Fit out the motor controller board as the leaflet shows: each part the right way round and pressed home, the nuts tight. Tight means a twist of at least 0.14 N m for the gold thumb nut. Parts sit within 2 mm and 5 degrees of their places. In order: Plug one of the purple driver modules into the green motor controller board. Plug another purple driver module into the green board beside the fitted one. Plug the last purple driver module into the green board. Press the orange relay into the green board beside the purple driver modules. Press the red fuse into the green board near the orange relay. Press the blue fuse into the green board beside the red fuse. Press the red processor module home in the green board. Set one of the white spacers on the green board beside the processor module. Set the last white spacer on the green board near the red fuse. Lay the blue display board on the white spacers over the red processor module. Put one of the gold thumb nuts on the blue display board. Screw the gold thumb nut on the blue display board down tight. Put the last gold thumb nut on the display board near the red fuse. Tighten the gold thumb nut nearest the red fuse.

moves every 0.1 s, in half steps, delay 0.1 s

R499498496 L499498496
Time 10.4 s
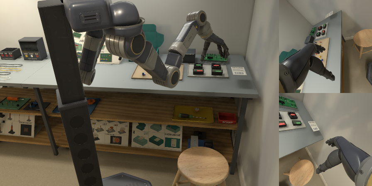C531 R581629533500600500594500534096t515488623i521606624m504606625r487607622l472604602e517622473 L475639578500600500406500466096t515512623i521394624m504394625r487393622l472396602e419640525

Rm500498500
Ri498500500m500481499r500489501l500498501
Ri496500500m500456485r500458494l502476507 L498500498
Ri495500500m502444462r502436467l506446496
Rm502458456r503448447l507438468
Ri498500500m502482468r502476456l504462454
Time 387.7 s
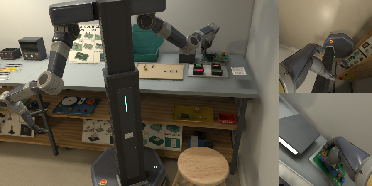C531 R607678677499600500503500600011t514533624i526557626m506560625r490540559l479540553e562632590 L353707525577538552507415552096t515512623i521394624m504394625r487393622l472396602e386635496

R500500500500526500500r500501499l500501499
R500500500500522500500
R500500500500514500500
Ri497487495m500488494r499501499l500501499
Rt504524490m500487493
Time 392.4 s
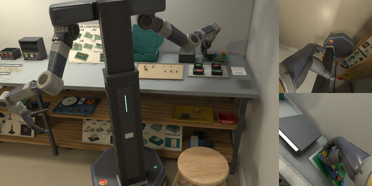C531 R607679676499600500492500600018t515530625i524561626m507564625r490540566l478539559e564630592 L353707525577538552507415552096t515512623i521394624m504394625r487393622l472396602e386635496

Rt500507500
Rt501509497i499494498m500496498r500500499
R500502500500504500500t502520492i498488496m499489496r500500497l501501498
R500502502502508500500t504531485i497482493m499484493
R500500502502516500500t504533484i496481493m499484493r500500497l501501497
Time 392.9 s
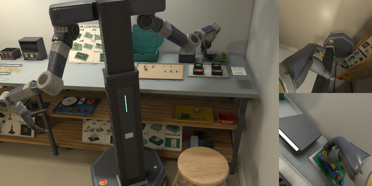C531 R607679676499600500493500600014t515534625i524561626m507564625r490540565l479539559e564630592 L353707525577538552507415552096t515512623i521394624m504394625r487393622l472396602e386635496

R498500500500522500500i496482493r500500497
R498500502500526500500m499485493r500500497l500500498
R500500502500526500500r500500497l500500498
R500500502500526500500r500500497l500500498
R502500502502524498500
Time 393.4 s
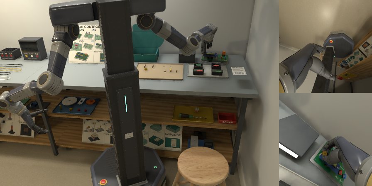C531 R607679676499600500513500599011t512536624i524559625m505563625r490540561l479540555e562633588 L353707525577538552507415552096t515512623i521394624m504394625r487393622l472396602e386635496

R502500502502514498500t508532484r500501497l500501498
R502500502500506500500
hold
Rt510532485r500501499l500501498
hold
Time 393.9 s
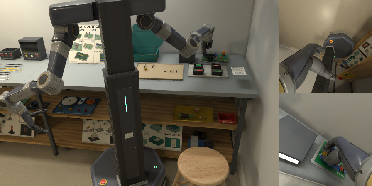C531 R607679676499600500524500597010t511536624i524559625m505563625r490541557l478541552e561634586 L353707525577538552507415552096t515512623i521394624m504394625r487393622l472396602e386635496

hold
R502498502500506500500t510532485r499501499
R502498502500512500500
R502500502500514500500e492510500
R502500502500514498500
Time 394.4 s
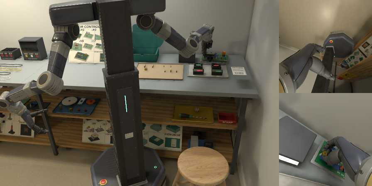C531 R607679676499600500528500596010t512535624i524559625m505562624r490542556l478542551e561634586 L353707525577538552507415552096t515512623i521394624m504394625r487393622l472396602e386635496

R502498502500514498500
R502500502500514500500t511533485i496483493r500501500
hold
hold
hold
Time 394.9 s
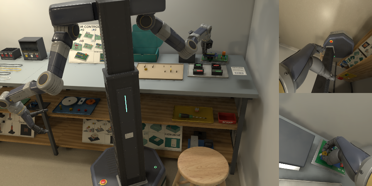C531 R607679676499600500539500592011t512535624i524559625m505562624r490543556l478542551e559636586 L353707525577538552507415552096t515512623i521394624m504394625r487393622l472396602e386635496

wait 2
Rt506518494i499491497m500493497
Rt500500499i500499500m500499500
Rt500499500i500502500m500501500
R502500500t500498500i499503500m500503500
Rt501497500i499504500m500504500
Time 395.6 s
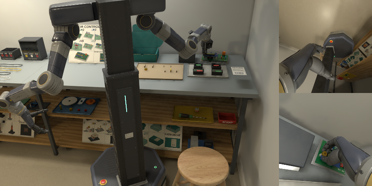C531 R607679677500600500539500592015t512532624i524561626m505563625r490543556l478542551e559636586 L353707525577538552507415552096t515512623i521394624m504394625r487393622l472396602e386635496

Rt501491500i500507500m500509500r500499502l500499501
Rt502491500i500507500m501510501r500498504l501497503
Rt503492500m502509501r500499503l500499504
Rt502498500m501501501r500499506l500499503
Rt501501500i500500499m501496500l500501504
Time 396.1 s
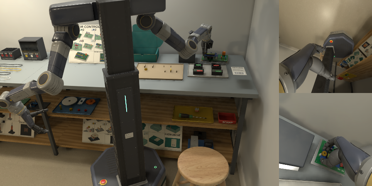C531 R607679676500600500539500592034t514523624i524569626m506575625r490541560l478540554e559636586 L353707525577538552507415552096t515512623i521394624m504394625r487393622l472396602e386635496

R500498500500494500500t500502500i500499500m500494500r500499505l501499505
R500498500500480500500t500502500r500500502
R500498500502470500500r500500502
R500500500502468500500
R500500500500468500500
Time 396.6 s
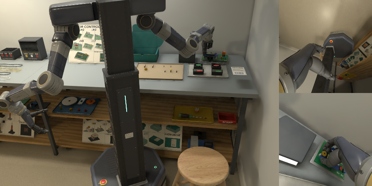C531 R607679677500600501524499597029t515525624i524568626m506569626r490540565l479539559e561635586 L353707525577538552507415552096t515512623i521394624m504394625r487393622l472396602e386635496

R500498500500468500500
R498500500500468500500
R500500500500468500500
R500500500500476500500
R500500498500488500500
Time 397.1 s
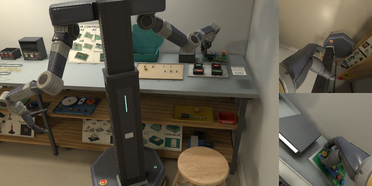C531 R607679677499600501494499600029t515525624i524568626m506569626r490540566l479539559e563630591 L353707525577538552507415552096t515512623i521394624m504394625r487393622l472396602e386635496

hold
hold
R500500500500496500500t500503500i500495500m500495500
R500500500500492500500t500504500i500494500m500494500
R500500500500494500500t500504500m500499499
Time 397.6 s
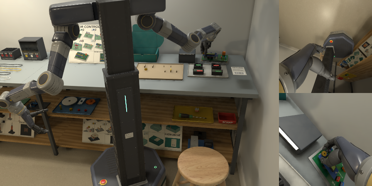C531 R607679677500600501488499599026t515527624i524566626m506568626r490540566l479539559e564629593 L353707525577538552507415552096t515512623i521394624m504394625r487393622l472396602e386635496

Rt500504500i500494500m500500499
Rt500504500i500494500
Rt500504500i500496500
Rt501510497i499493497m500494498r500500499l500500499
Rt502522492i498487495m500488496r500500497l500500497
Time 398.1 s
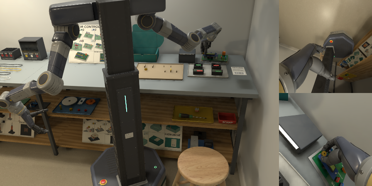C531 R607679677499600501487499599019t515530625i524561627m506567625r490540566l479539559e564628593 L353707525577538552507415552096t515512623i521394624m504394625r487393622l472396602e386635496

Rt504531485i497482492m499484493l501500497
Rt504530486m499489495r500500497
Rt504530486i496480492m499488495r500500497l501501497
R498498500500506500500t504523491i496484494m500492497
R498498500500516500500t505524491r500500497
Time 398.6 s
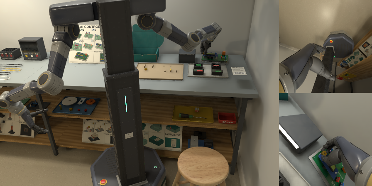C531 R607679676499600500487500599012t514534623i526560625m506561623r490540561l479540555e564628593 L353707525577538552507415552096t515512623i521394624m504394625r487393622l472396602e386635496

R500500500500524500500t506527489i495484494m500490496r500501497l500500498
R500500500500528500500t507531487i495482493m500488495l500500498
R500500500500530498500r500501497l500501498
R500500500500532500500t508531486
R504500499500534500500t505530486r500501498l500501499e487518488
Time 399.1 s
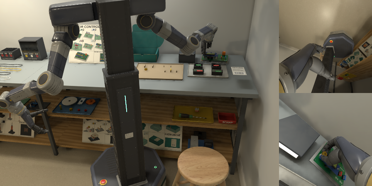C531 R607679677500600500511500599011t516534624i523558625m507562624r490541557l479540552e562632588 L353707525577538552507415552096t515512623i521394624m504394625r487393622l472396602e386635496

R504500499500534500500
R504500499500532498500
R504500499500520498500
hold
hold
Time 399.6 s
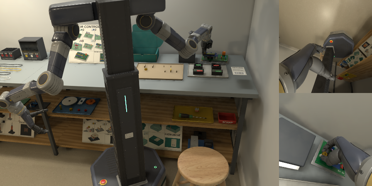C531 R606679677500600501535499594011t516534624i523558625m507562624r490542556l478541551e560635586 L353707525577538552507415552096t515512623i521394624m504394625r487393622l472396602e386635496

R500500500500500500500
hold
Rt504530486i498485493m499486493r499501499l500501499
hold
R500500500
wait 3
Rt503528487i497487494m499487494
Rt501514496i499493498m499493498
Rt500499500i501500500m500500501
Rt500498500i500501500m500502500
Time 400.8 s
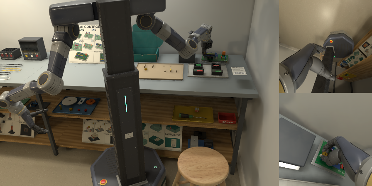C531 R606679677500600501535499594012t515533624i524558625m506562624r490543555l478542550e560635586 L353707525577538552507415552096t515512623i521394624m504394625r487393622l472396602e386635496

Rt500498500i500503500m501503500
Rt501497500i499504500m500504500
Rt500492500i500511500m500508500r500498502l500499502
Rt500491500m500505500r500499503l500499503
Rt500491500r500498507l501498506
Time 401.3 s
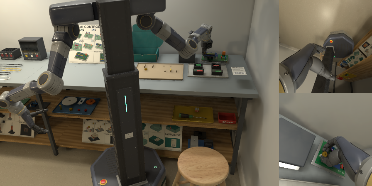C531 R606679677500600501535499594025t515527624i524566625m506569624r490542556l478542551e560635586 L353707525577538552507415552096t515512623i521394624m504394625r487393622l472396602e386635496

Rt500496500l501499503
Rt500500501l501497504
Rm500500501r500500502l501499503
Rt500502500r500500502
Rr500500502
Rr500500502l500500501
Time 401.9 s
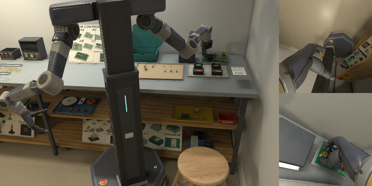C531 R606679677500600501535499594033t515523625i524570625m507571625r490540564l479539558e560635586 L353707525577538552507415552096t515512623i521394624m504394625r487393622l472396602e386635496

Rl500500501
hold
Rm500499500
R500498498500492500500t500503500i500499500m500498500
R503498497500482500500t500510498i499496499m499495498r500500499l500500499
R504498499500476500500t500504499i500498500m500498499r501500500l501500500
R502500500500474500500t500509498i500495499m500495498r500500498l500501498
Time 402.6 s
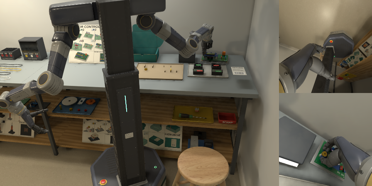C531 R607679677500600501527499596024t515529623i523568625m506567624r490540565l478539559e560635586 L353707525577538552507415552096t515512623i521394624m504394625r487393622l472396602e386635496

R500498498500474500500t500495501i501501501m500502501r500500501l500500501
R500498500500474500500l500500501
R500500500500474500500t499493502i500503501
R500500500500476500500t499497501
R498498500500482500500t500499500
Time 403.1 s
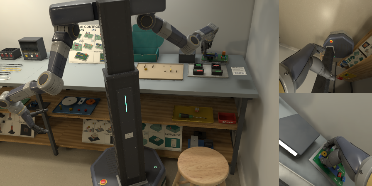C531 R607679677500600501502499600029t515525624i524568626m506568625r490540566l479539560e563631589 L353707525577538552507415552096t515512623i521394624m504394625r487393622l472396602e386635496

hold
hold
hold
Rt500504500i500494500m500496500
hold
Rt500504500i500494500m500495500
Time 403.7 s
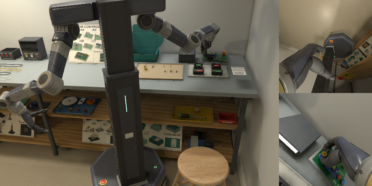C531 R607679677500600500496500600025t515526624i524566626m506567625r490540566l479539560e564630591 L353707525577538552507415552096t515512623i521394624m504394625r487393622l472396602e386635496

Rt500504500i500494500m500495500
Ri500494500m500495500
Rt500504500i500494499m500495500
R500500498t500501500i500497499m500499500
Rt501513496i498492497m500495497r500500499l500500499
Rt503526490i497487495m499489494r500500497l501500497
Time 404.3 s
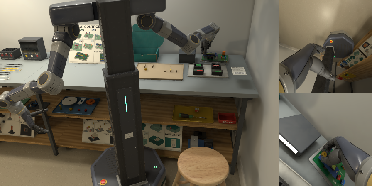C531 R607679677500600501496499600016t515529625i525560626m506561626r490540566l479539560e564630591 L353707525577538552507415552096t515512623i521394624m504394625r487393622l472396602e386635496

Rt504533486i496483493m499485492
Rt504531487i497483493r500500497
Ri497482493m500484493r500500497l501500497
hold
Rt504530486r500500497
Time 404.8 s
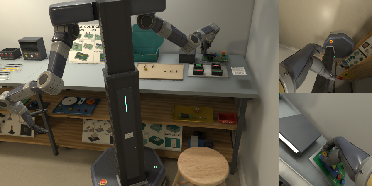C531 R607679677500600500496500600011t515533624i526556625m506560625r490540562l479539556e563630591 L353707525577538552507415552096t515512623i521394624m504394625r487393622l472396602e386635496

Rt504527489i495487495m499486493r500501497l500500498
Rt504521492i495490496m499488495l500500498
Rr500501497l500501498
Rt505525490i496487495m499487494
Rt505528488i497485494m499485493r500501498l500501499
Rt505531486i497484493m500484492l500501499
R502500500500500500500r499501499
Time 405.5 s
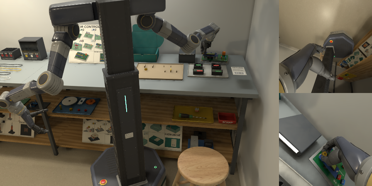C531 R607679677499600500496499600011t515532624i524557625m505560625r490541557l479540552e563630591 L353707525577538552507415552096t515512623i521394624m504394625r487393622l472396602e386635496

R500500500500496500500r499501499l500501499
hold
R498500500500508500500
R498500500500520500500t503523491i495489495m498487494r500501499l500501500
R498498500500526500500t504522492i495490496m498488495
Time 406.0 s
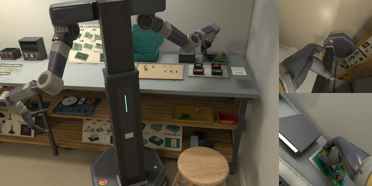C531 R607679677500600501497499600011t515532624i526556625m508560625r490542556l478541551e563630591 L353707525577538552507415552096t515512623i521394624m504394625r487393622l472396602e386635496

R500500500500524500500m498488494r500501500
R502500500500516500500t505524491i497489496m499487494
Rt501525489i498489495m499485492
Rt501528488i497488495m499484492
Rt501529486i497488494m500483491
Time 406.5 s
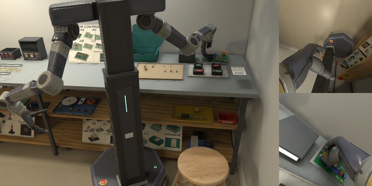C531 R606679677499600501513499599009t518534623i524555625m506560625r490543556l478542551e562632588 L353707525577538552507415552096t515512623i521394624m504394625r487393622l472396602e386635496

Rt501529487i497488495
Rt500528487
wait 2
Rt499521492i498492497m498488495
Rt499506498i499498499m499496499
Rt500499500i500501500m500501500
Rt500498500i500502500m501502500
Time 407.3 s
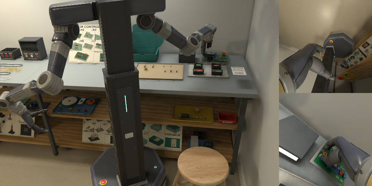C531 R606679677499600501514499599010t519534624i524555625m508561625r490543556l478542551e562632588 L353707525577538552507415552096t515512623i521394624m504394625r487393622l472396602e386635496

Rt500497500i500503500m501503500
Rt500496500i500505500m501504500
Rt498490500i501513500m499510500r500500503l500500503
Rt497493501i500514500m499510500r500498506l500499504
Ri499510500m498508500r500496505l501497506
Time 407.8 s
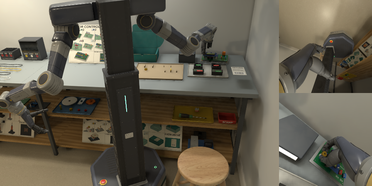C531 R607679677499600501514499599022t519528624i525563625m508567625r490543556l478542551e562632587 L353707525577538552507415552096t515512623i521394624m504394625r487393622l472396602e386635496

R498498500i498502500m499500500r500498505l501498503
Rt499500500i499498500m499497500r500501503l500500502
Rr500501503l500500502
R500496500r500500502
R500494500r500499502
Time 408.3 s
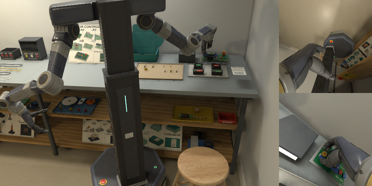C531 R607679677499600501514499599033t516523624i524571625m506571625r490541564l478540557e562632588 L353707525577538552507415552096t515512623i521394624m504394625r487393622l472396602e386635496

R498490498l501500501
R498486498
R500486498l501500501
R500492500l500499501
hold
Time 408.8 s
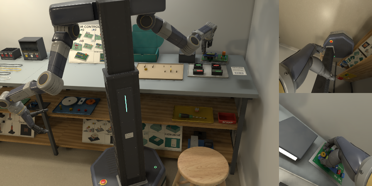C531 R607676677500600501514499599033t516523624i524570625m506571625r490540566l479540559e563631587 L353707525577538552507415552096t515512623i521394624m504394625r487393622l472396602e386635496

hold
hold
Rt500499500i500502501m500499500
Rt499491501i498512502m499489494
Rt499478501i496524501m499479477
Rt500470499i496530498m500475459
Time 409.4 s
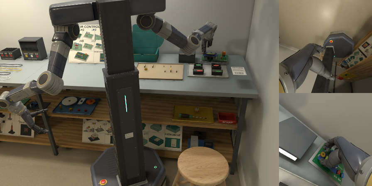C531 R607676677499600501514499599038t515518625i523578627m506564622r490540566l478539560e563631587 L353707525577538552507415552096t515512623i521394624m504394625r487393622l472396602e386635496

Rt500473497i494523496m500485459
Ri497513497m500495477
Ri496504499m501499490
Rt500498500i498501500m500500496
hold
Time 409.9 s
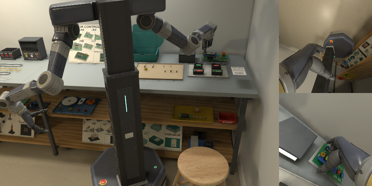C531 R607676677499600501514499599072t515488623i516606624m506543577r490540566l478539560e563631587 L353707525577538552507415552096t515512623i521394624m504394625r487393622l472396602e386635496

Rt500506502i499498501m500500498
Rt500517502i499490502
Ri499489501
Rt500511500i500489500
Rt500508499
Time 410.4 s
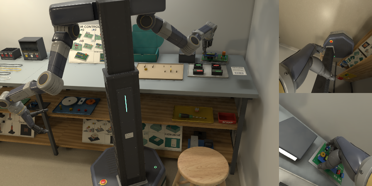C531 R607676677499600501514499599051t515503625i515594627m506543574r490540566l478539560e563631587 L353707525577538552507415552096t515512623i521394624m504394625r487393622l472396602e386635496

Rt500510499i500491499
Rt500512500i500488500
Rt500512500i500487500
Rt500510500i500488500
Rt500508500i500488500
